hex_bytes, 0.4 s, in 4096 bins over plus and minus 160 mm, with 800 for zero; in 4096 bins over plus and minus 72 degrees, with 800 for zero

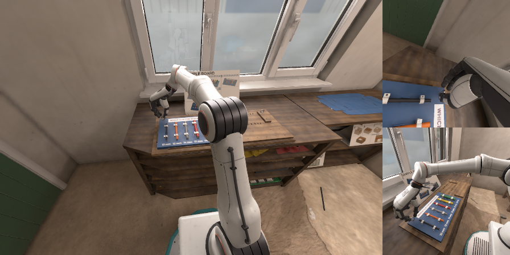R -188 487 659, 1 100 1, -96 1 30, 17, tips 21 46 177, 30 84 178, 6 86 178, -14 57 94, -31 56 84. Base. Head -7 42. Camera 578, 0 67 74, 100 0 0

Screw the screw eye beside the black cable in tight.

7F57D07FB7FE8034F9DED800800800800800800800800800800800800800800800800800800800800
